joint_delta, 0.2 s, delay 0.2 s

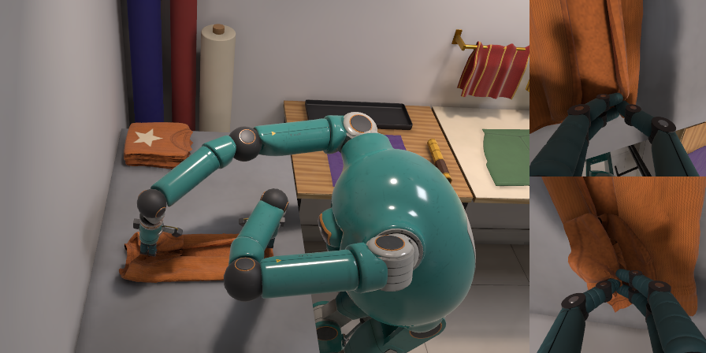R joints 118 17 -100 39 98 -85 -37, 641 -40 42, 7 -27 -96, 13 96 -26, 0, tips 0 -5 144, 12 5 147, -12 5 147. L joints 106 35 -82 124 -106 65 25, 319 -90 33, 1 -34 -94, 1 -94 34, 0, tips 0 6 144, 12 -1 146, -12 -5 146. Torso joints 407. Base. Camera 484 1099 1290, -9 -76 -65, -100 5 9

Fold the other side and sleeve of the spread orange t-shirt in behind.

R499485503479499496495500t500529481i500474485m500474484 L499504500505499500501500t500472481i500524485m500525486
